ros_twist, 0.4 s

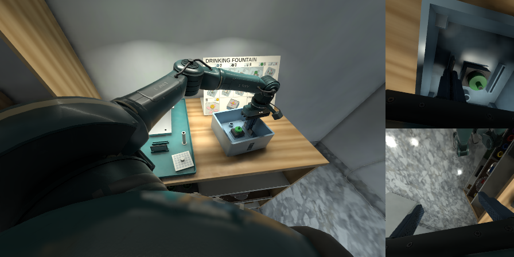R 295 -294 321, 0 0 -100, 0 100 0, 110. L 592 159 49, 0 0 -100, -86 52 0, 3. Base. Head 43 46. Camera 88 55 483, 51 48 -71, 69 -73 0

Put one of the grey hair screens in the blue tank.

right_twist: {linear: {x: 0.000, y: 0.000, z: 0.000}, angular: {x: 0.00, y: 0.00, z: 0.00}}
right_gripper: {position: 0.110}
left_twist: {linear: {x: 0.000, y: 0.000, z: 0.000}, angular: {x: 0.00, y: 0.00, z: 0.00}}
left_gripper: {position: 0.030}
cmd_vel: {linear: {x: 0.000, y: 0.000}, angular: {z: 0.000}}
head: {pan: 0.00, tilt: 0.00}
